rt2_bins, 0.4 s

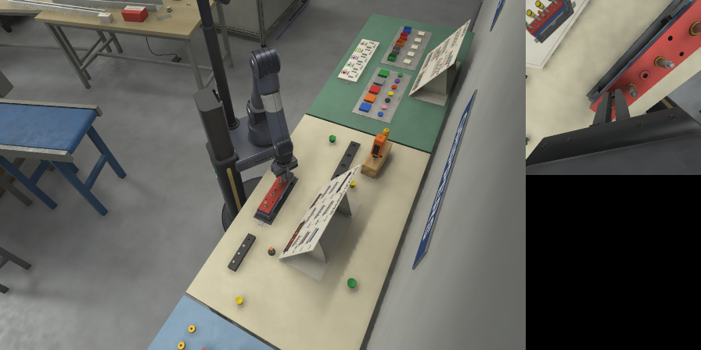R 46 -272 89, 0 -1 -100, -99 -13 0, 10. Base. Camera -300 -1101 1356, 17 57 -81, 92 -39 -9

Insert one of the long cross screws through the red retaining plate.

0 128 127 121 128 128 128 255 128 128 128
